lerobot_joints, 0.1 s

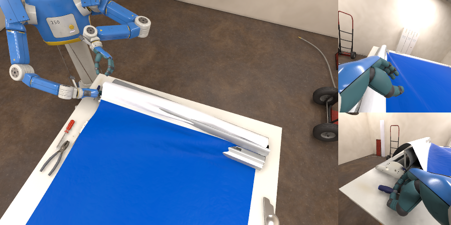R joints 42 22 -45 81 87 -64 -7, 484 85 -3, -53 31 -79, 51 86 0, 1, tips 18 34 106, 19 57 108, 6 43 65. L joints 54 58 -45 134 17 -99 149, 591 154 274, 76 -41 -50, -47 -88 0, 31, tips 15 -24 125, 24 -70 125, 6 -70 125. Torso joints 663. Base. Camera 1430 188 1161, -48 21 -85, 34 94 4
{"right_j1.pos": 41.8, "right_j2.pos": 22.5, "right_j3.pos": -45.3, "right_j4.pos": 81.3, "right_j5.pos": 87.0, "right_j6.pos": -63.9, "right_j7.pos": -6.5, "right_grip.pos": 1, "right_thumb_x.pos": 18.4, "right_thumb_y.pos": 34.1, "right_thumb_z.pos": 105.9, "right_index_x.pos": 19.0, "right_index_y.pos": 56.6, "right_index_z.pos": 107.6, "right_middle_x.pos": 6.4, "right_middle_y.pos": 43.4, "right_middle_z.pos": 64.9, "left_j1.pos": 54.1, "left_j2.pos": 58.2, "left_j3.pos": -45.0, "left_j4.pos": 133.6, "left_j5.pos": 17.5, "left_j6.pos": -99.0, "left_j7.pos": 149.0, "left_grip.pos": 32, "left_thumb_x.pos": 15.0, "left_thumb_y.pos": -23.9, "left_thumb_z.pos": 124.5, "left_index_x.pos": 23.7, "left_index_y.pos": -70.0, "left_index_z.pos": 125.1, "left_middle_x.pos": 6.4, "left_middle_y.pos": -69.7, "left_middle_z.pos": 125.5, "t1.pos": 663.5, "forward.pos": 0.0, "left.pos": 0.0, "turn_left.pos": 0.0}

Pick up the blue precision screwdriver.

{"right_j1.pos": 41.8, "right_j2.pos": 22.8, "right_j3.pos": -45.2, "right_j4.pos": 81.8, "right_j5.pos": 87.0, "right_j6.pos": -64.2, "right_j7.pos": -6.0, "right_grip.pos": 0, "right_thumb_x.pos": 17.6, "right_thumb_y.pos": 37.2, "right_thumb_z.pos": 104.3, "right_index_x.pos": 19.3, "right_index_y.pos": 52.6, "right_index_z.pos": 105.8, "right_middle_x.pos": 6.4, "right_middle_y.pos": 43.4, "right_middle_z.pos": 63.6, "left_j1.pos": 54.1, "left_j2.pos": 58.2, "left_j3.pos": -45.0, "left_j4.pos": 133.6, "left_j5.pos": 17.5, "left_j6.pos": -99.0, "left_j7.pos": 149.0, "left_grip.pos": 32, "left_thumb_x.pos": 14.7, "left_thumb_y.pos": -23.1, "left_thumb_z.pos": 123.8, "left_index_x.pos": 23.8, "left_index_y.pos": -70.4, "left_index_z.pos": 125.1, "left_middle_x.pos": 6.4, "left_middle_y.pos": -69.6, "left_middle_z.pos": 125.5, "t1.pos": 663.3, "forward.pos": 0.0, "left.pos": -0.1, "turn_left.pos": 0.0}
